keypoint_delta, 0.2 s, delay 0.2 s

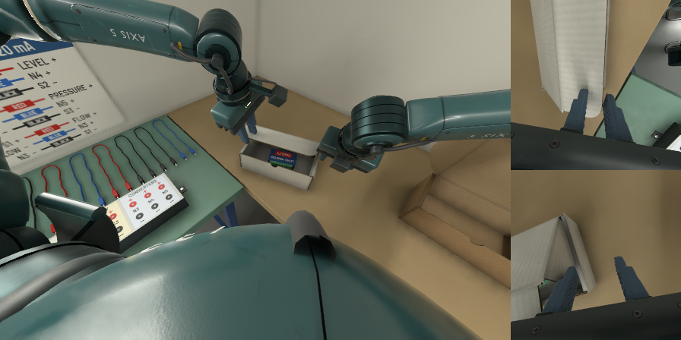R 207 331 293, 17 88 44, 86 9 -51, 50. L -17 278 337, 16 96 22, -57 27 -78, 22. Base. Head 14 52. Camera 460, 0 78 62, 100 0 0

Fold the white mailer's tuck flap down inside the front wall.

R556492615474523452469523445 L493517491506498510505494509 B500500500
